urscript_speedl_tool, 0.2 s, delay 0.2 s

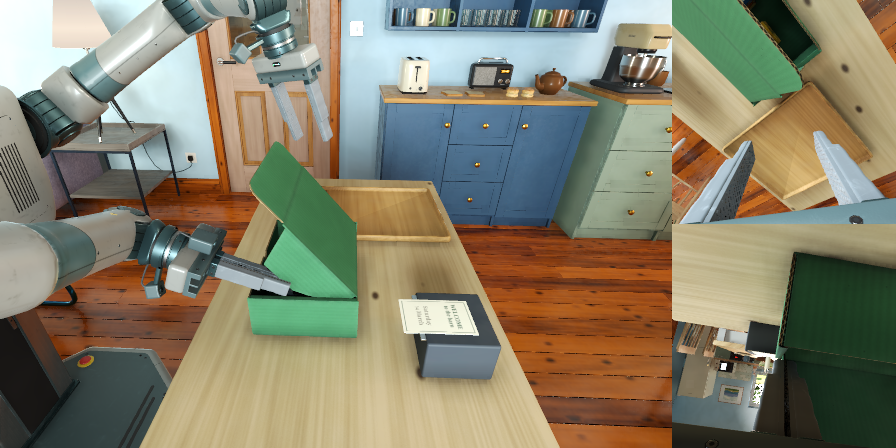R -86 389 475, 93 36 -3, 3 1 100, 2. L -50 214 753, 29 95 15, -80 16 58, 70. Base. Camera 497, 0 50 87, 100 -1 0

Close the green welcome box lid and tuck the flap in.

speedl(in_tool([0.000, -0.002, 0.000, 0.00, 0.00, 0.00]), a=5) # right
rq_move(254) # right
speedl(in_tool([0.246, -0.067, -0.026, -0.34, 0.34, -0.75]), a=5) # left
rq_move(84) # left
set_base([0.000, 0.000, 0.00])
